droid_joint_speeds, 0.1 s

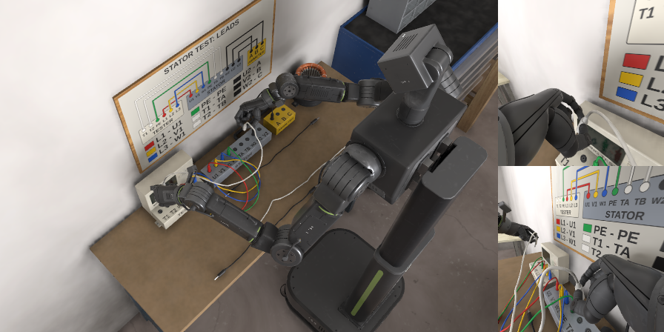R joints 37 11 -49 87 55 -48 24, 516 125 1042, -21 60 -77, 85 50 16, 1, tips 15 28 91, 16 47 92, 5 37 53, -8 35 47, -18 35 43. L joints 4 23 24 100 23 -56 51, 540 463 1030, 58 -32 -75, -55 -84 -6, 2, tips 15 -28 90, 17 -47 92, 6 -38 52, -9 -37 47, -19 -35 43. Torso joints 879. Base. Camera -181 824 2383, 37 -38 -85, -72 -70 1

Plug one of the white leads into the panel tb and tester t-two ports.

[0.17, -0.29, 0.06, -0.99, 0.64, -0.10, -0.50, 1.00, 0.000, 0.000, 0.000, 0.000, 0.000, 0.000, 0.000, 0.000, 0.000, 0.000, 0.000, 0.000, 0.000, 0.000, 0.000, 0.04, -0.16, 0.02, -0.47, 0.10, 0.50, -0.04, 0.99, 0.015, -0.029, -0.016, 0.009, 0.031, -0.020, 0.000, 0.000, 0.000, 0.000, 0.000, 0.000, 0.000, 0.000, 0.000, 0.000, 0.000, 0.000, 0.00]
